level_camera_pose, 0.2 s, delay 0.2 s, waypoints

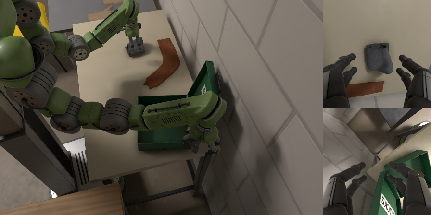R 130 882 425, 0 100 0, -91 0 40, 52, tips 18 -34 146, 18 34 147, -18 34 146, -18 -34 146. L -169 1020 1128, -6 97 21, -31 -22 92, 100, tips 18 58 147, 18 -58 147, -18 -58 147, -18 58 147. Base. Camera 1119, -1 83 56, 100 1 0
R533721356500600500409500540052t500500500i500500500m500500500r500500500 L458755532494597521469478592100t500500500i500500500m500500500r500500500 B500500500

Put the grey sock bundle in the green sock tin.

R533720356500600500409500540052 L458756533495598518466481592104t500501500i500498500m500498500r500502500
